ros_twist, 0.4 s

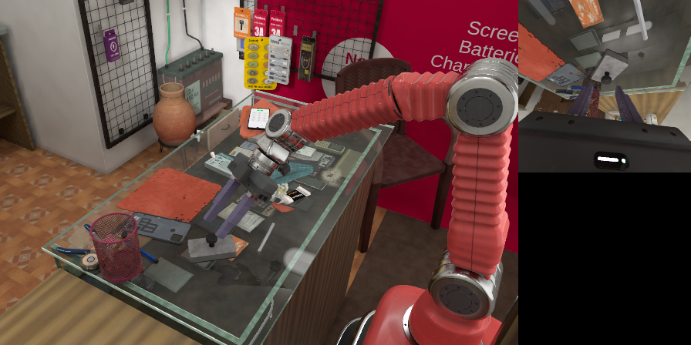R 556 125 80, 34 57 -75, -86 51 -1, 52. Camera 124 761 772, 37 -73 -58, -88 -48 4

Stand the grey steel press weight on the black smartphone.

twist: {linear: {x: -0.005, y: 0.004, z: -0.041}, angular: {x: 0.00, y: 0.00, z: 0.00}}
gripper: {position: 0.046}
